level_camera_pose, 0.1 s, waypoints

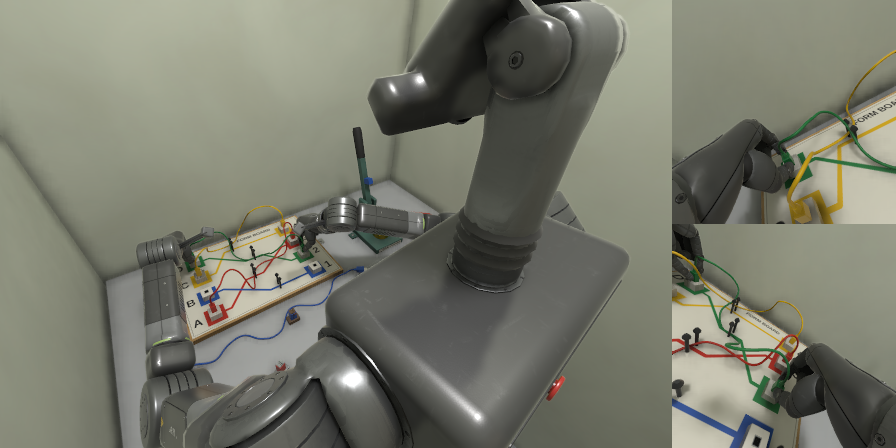R -84 620 664, -17 99 3, -55 -12 83, 0, tips 17 38 123, 17 59 126, 7 45 63, -11 43 56, -22 42 51. L -398 627 619, 5 95 29, 54 22 -81, 0, tips 17 -41 122, 16 -62 126, 7 -45 63, -10 -43 56, -22 -42 51. Base. Camera 674, 1 63 78, 100 -1 0
R479655416483599503445488583000t500500500i500500500m500500500r500500500l500500500 L400657405505595529554522419000t500500500i500500500m500500500r500500500l500500500 B500500500

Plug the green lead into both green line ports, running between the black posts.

R479654417483599503445488583000t502529486i505469484m500501501r501499501 L401662403501594534554528421000t502474488i505533484l501501501
